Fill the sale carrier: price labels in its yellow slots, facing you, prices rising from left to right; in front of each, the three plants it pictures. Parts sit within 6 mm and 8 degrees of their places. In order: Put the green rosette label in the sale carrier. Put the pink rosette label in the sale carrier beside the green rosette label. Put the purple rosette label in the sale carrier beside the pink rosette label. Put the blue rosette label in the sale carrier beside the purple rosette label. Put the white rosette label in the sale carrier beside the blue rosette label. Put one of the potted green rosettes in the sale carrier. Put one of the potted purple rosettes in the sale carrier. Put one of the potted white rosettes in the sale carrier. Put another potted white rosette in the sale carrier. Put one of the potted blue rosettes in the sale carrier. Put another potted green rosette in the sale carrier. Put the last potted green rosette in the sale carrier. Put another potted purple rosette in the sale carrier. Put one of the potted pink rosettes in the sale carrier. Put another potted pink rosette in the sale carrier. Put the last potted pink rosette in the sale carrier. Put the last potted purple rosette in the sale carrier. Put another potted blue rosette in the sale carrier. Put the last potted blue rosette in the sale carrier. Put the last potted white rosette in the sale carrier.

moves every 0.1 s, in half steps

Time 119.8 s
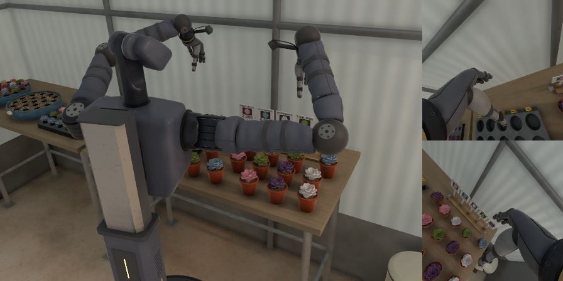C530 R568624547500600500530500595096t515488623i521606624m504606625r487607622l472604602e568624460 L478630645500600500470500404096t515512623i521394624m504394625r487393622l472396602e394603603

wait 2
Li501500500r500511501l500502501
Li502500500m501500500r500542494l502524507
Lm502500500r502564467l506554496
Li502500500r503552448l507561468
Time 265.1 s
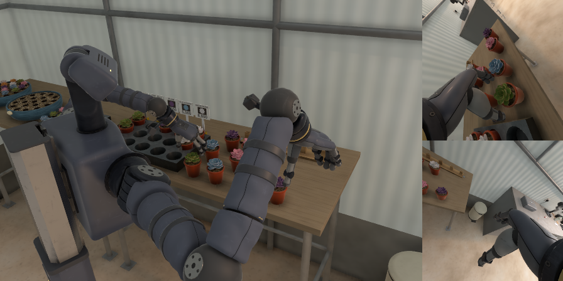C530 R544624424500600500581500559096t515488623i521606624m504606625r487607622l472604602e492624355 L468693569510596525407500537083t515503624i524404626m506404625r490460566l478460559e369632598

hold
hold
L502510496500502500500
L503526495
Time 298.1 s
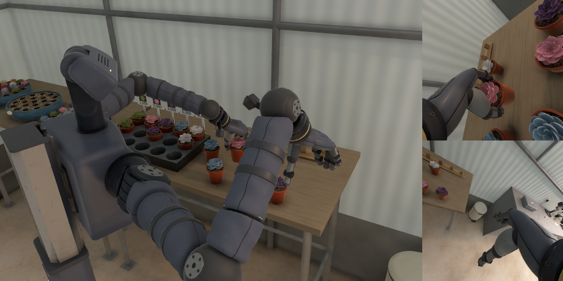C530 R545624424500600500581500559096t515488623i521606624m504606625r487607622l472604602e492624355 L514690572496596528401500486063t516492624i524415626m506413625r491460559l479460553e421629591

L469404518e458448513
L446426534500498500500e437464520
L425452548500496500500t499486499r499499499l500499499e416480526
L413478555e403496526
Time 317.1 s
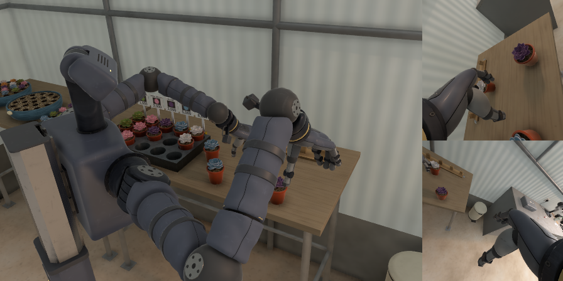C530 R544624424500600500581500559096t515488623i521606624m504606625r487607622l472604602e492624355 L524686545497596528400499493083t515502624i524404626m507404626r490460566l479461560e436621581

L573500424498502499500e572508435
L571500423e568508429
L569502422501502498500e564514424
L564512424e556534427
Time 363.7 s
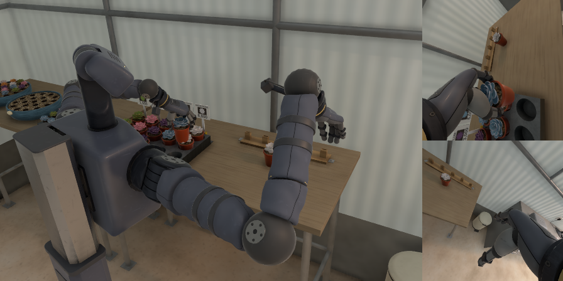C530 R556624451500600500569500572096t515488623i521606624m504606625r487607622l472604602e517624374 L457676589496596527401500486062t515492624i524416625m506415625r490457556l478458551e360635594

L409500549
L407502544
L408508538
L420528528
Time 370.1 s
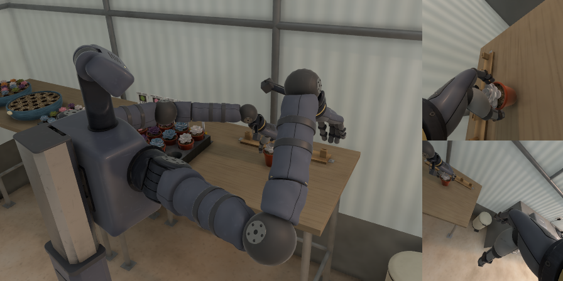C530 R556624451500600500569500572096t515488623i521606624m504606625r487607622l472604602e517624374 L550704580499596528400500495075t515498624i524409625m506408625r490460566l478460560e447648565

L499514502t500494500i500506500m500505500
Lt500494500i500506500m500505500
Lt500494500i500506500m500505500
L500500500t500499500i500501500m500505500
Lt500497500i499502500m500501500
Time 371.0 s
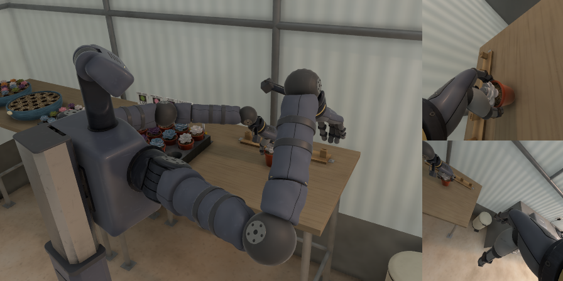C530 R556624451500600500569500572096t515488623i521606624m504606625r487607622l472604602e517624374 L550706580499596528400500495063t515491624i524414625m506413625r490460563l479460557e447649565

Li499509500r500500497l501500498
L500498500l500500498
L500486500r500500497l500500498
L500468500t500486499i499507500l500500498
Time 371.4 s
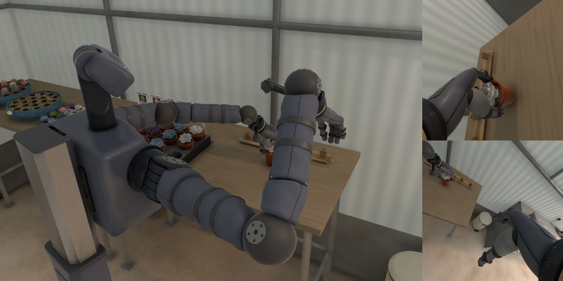C530 R557624451500600500569500572096t515488623i521606624m504606625r487607622l472604602e517624374 L550704580499596528400500495063t515492625i524415625m506413625r490460560l479460555e447649565

L500438500m500507500r500499497l500499498
L497414501e497452514
L484404501r500499498l500499498e482444527
Re502502501 L468406502
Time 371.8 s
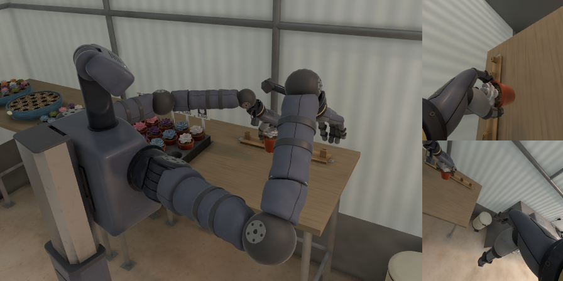C530 R557624451500600500569500572096t515488623i521606624m504606625r487607622l472604602e517624373 L548686580499596528400500495063t515492624i524415625m506413625r490459557l478459552e445640569

L442424505
L419448507500498500500r499499499l500499499
L403470511
L397488510499496502500
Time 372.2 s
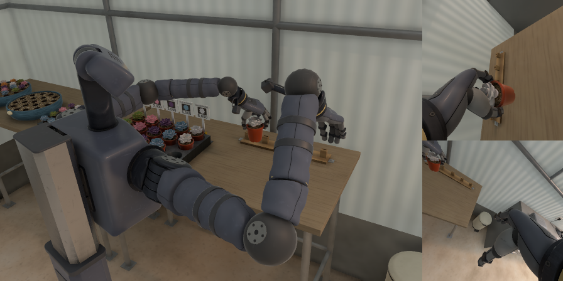C530 R556624451500600500569500572096t515488623i521606624m504606625r487607622l472604602e518624374 L530676582499596529400501494063t515492624i524415625m506413625r490458556l478458551e430634583

L395498509r500498499e410496552
L396500507497498501500e405496545
L395500509497496501500e406498538
L395502509499496502500e407502530
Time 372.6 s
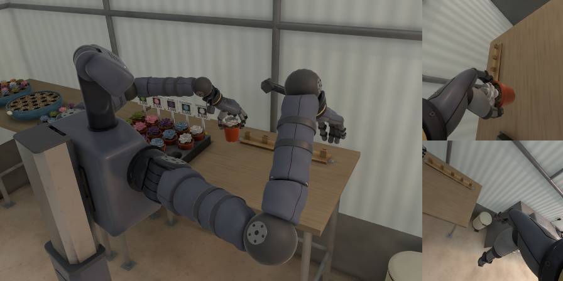C530 R556624451500600500569500572096t515488623i521606624m504606625r487607622l472604602e518625374 L507675584498596528400501491063t515492624i524415625m506413625r490457556l478458551e410634593

L395502509e404500524
L395502509499498502500
L395500509499496502500
L395500509499496502500
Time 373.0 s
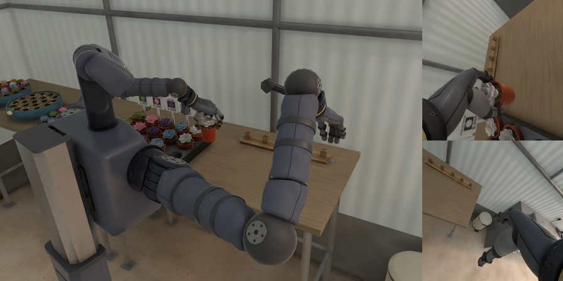C530 R556624451500600500569500572096t515488623i521606624m504606625r487607622l472604602e518624374 L483676586497596528401501489063t515492624i524415625m506413625r490457556l478458551e388634597

L395500509
L395502509499498502500
L395504509499496502500
L401510507
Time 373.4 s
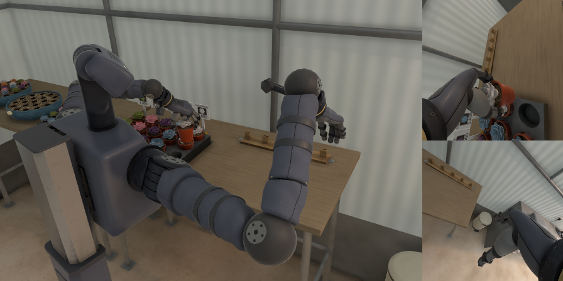C530 R556624451500600500569500572096t515488623i521606624m504606625r487607622l472604602e518624374 L460676588497596528401500487063t515492624i524415625m506413625r490457556l478458551e364635595

L417530506
L435548506
L462546504
L488534501
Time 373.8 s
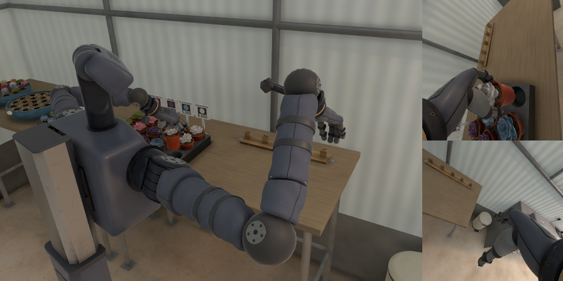C530 R556624451500600500569500572096t515488623i521606624m504606625r487607622l472604602e518624374 L448685589496596528401500487063t515492624i524415625m506413625r490457556l478458551e348637589

L500518500500498500500
hold
hold
Lt499486499i500507500
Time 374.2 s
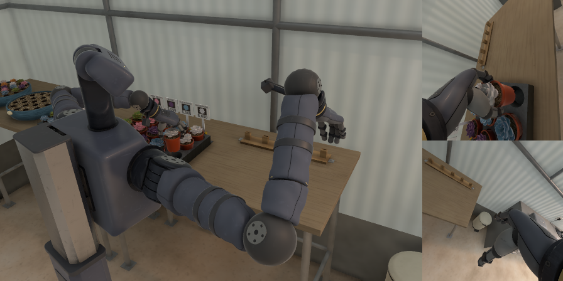C530 R556624451500600500569500572096t515488623i521606624m504606625r487607622l472604602e518624374 L448687588496596528401500486063t515492624i524415625m506413625r490457556l478458551e347638589

L500500500
L499510502
L498522504
L496542503e498504499
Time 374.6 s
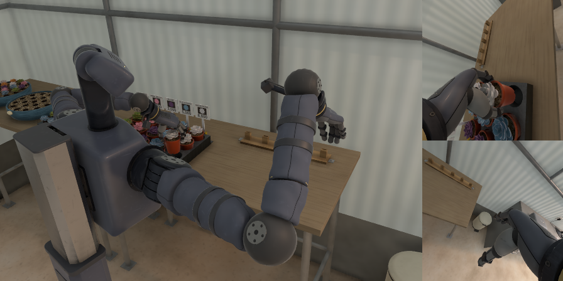C530 R556624451500600500569500572096t515488623i521606624m504606625r487607622l472604602e518624374 L448691589496596528401500486062t514492624i525415625m506413626r490457556l478458551e347639589

L496558503
L499560502
L500556500
L500540500
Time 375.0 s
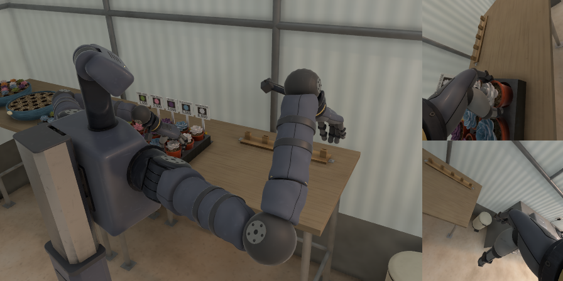C530 R556624451500600500569500572096t515488623i521606624m504606625r487607622l472604602e518624374 L448704589496596527401500486062t514492624i525415625m506413626r490457556l478458551e348642589

L500524500t501490500i499505500m500506500
Lt500497500i500502500m500502500
Lt500501500i500499500m500499500
Lt500503500i500498500m500497500
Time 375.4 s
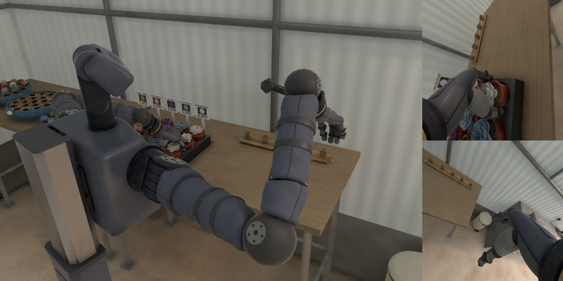C530 R556624451500600500569500572096t515488623i521606624m504606625r487607622l472604602e518624374 L448705589496596528401500486064t514493624i525414625m506413626r490457556l478458551e348643589

Lt500503500i500496500m500496500
Lt500504500i500495500m500495500
Lt500508500i499491500m500493500r500502504l501502502
Lt501507500r500501503l500501503
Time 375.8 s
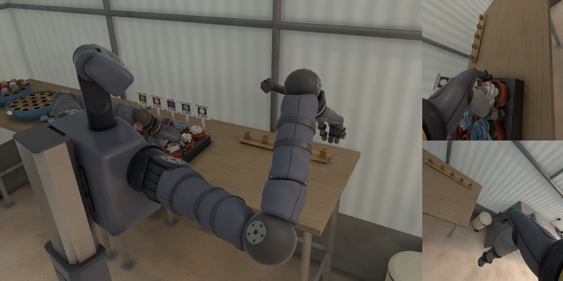C530 R556624451500600500569500572096t515488623i521606624m504606625r487607622l472604602e518624374 L448705589496596528401500486078t514499624i524407626m506406626r490458558l478459552e348643589

Lr500502507l501502506
L500496500r500501504
L500486500l500501502
L500470500r500500502l500500502
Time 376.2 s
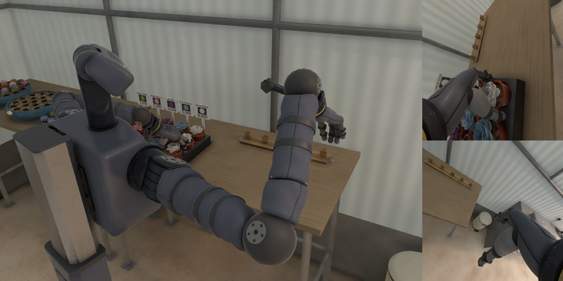C530 R556624451500600500569500572096t515488623i521606624m504606625r487607622l472604602e518624374 L448703589496596528401500486083t515502624i524404626m506404626r490459562l478461557e348643589

L500442500r500500502
L503416499r500500502
L504402495r500500502l500500502
L512398493
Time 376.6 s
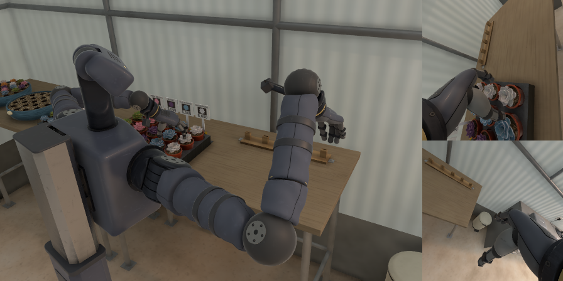C530 R556624451500600500569500572096t515488623i521606624m504606625r487607622l472604602e518624374 L449684589496596528401500486083t515502624i524404626m506404626r490459565l478461559e347638589

L529406481r500501501e540468519
Re500500500 L548422470l501500500e566468525
L563452462e583478530
L572482457e596490527
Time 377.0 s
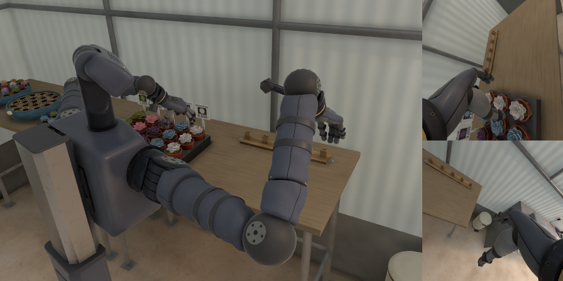C530 R556624451500600500569500572096t515488623i521606624m504606625r487607622l472604602e518625374 L460670582496596528401500486083t515502624i524404625m506404626r490460566l479461560e360632594

L559496466e578496518
L536500477e547498509
L514500489e518498504
hold
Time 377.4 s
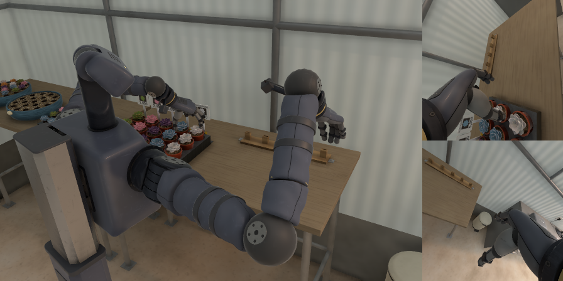C530 R556624451500600500569500572096t515488623i521606624m504606625r487607622l472604602e518625374 L467670577496596528401500486083t515502624i524404625m506404626r490460566l479461559e373631596

hold
hold
hold
hold
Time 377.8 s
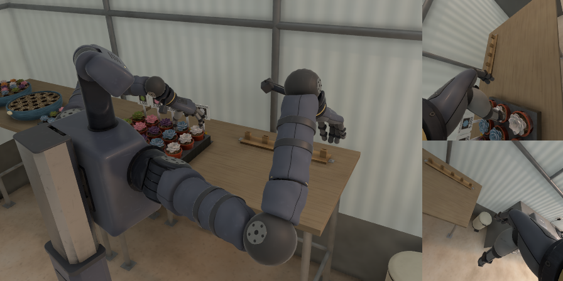C530 R556624451500600500569500572096t515488623i521606624m504606625r487607622l472604602e518625374 L467670578496596528401500486083t515502624i524404625m506404626r490460566l479461559e372631596

hold
hold
hold
hold
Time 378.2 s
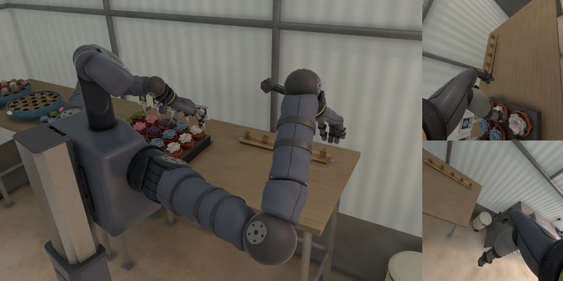C530 R556624451500600500569500572096t515488623i521606624m504606625r487607622l472604602e518625374 L467670578496596528401500486083t515502624i524404625m506404626r490460566l479461559e372631596

done
